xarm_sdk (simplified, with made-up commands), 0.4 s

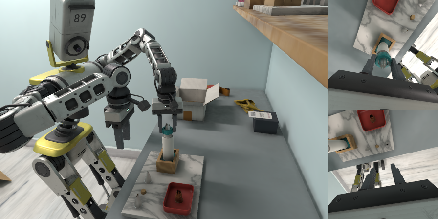R 391 -252 242, 0 0 -100, 8 -100 0, 42. L 470 -46 185, 0 0 -100, -94 -34 0, 41. Base. Camera 713 -821 632, -28 87 -41, 95 30 -2
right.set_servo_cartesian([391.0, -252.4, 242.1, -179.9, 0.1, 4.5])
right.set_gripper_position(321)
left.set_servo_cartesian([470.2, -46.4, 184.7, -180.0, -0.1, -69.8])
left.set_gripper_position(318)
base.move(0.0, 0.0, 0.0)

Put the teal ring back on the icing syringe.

right.set_servo_cartesian([390.9, -252.3, 242.0, -179.9, 0.1, 4.5])
left.set_servo_cartesian([470.5, -46.3, 177.6, -180.0, -0.2, -69.8])
left.set_gripper_position(9)
base.move(-0.1, 0.0, 0.0)
